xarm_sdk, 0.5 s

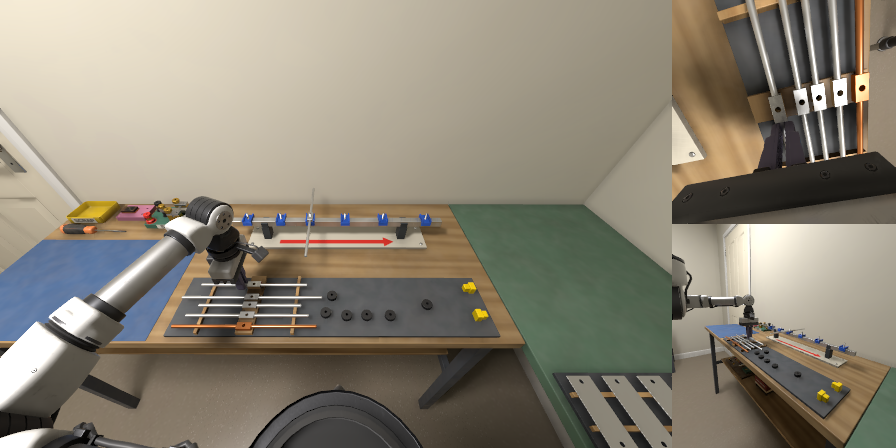R 615 241 843, 0 -1 -100, -100 0 0, 6. Base. Head 0 42. Camera 254 0 1368, 74 0 -67, 0 -100 0
arm.set_servo_cartesian([614.5, 240.9, 842.8, -179.8, -0.5, -90.2])
arm.set_gripper_position(49)
base.move(0.0, 0.0, 0.0)
head.move(0.1, 41.9)

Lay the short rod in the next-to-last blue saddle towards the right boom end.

arm.set_servo_cartesian([636.3, 193.2, 936.8, -180.1, -0.4, -75.1])
arm.set_gripper_position(3)
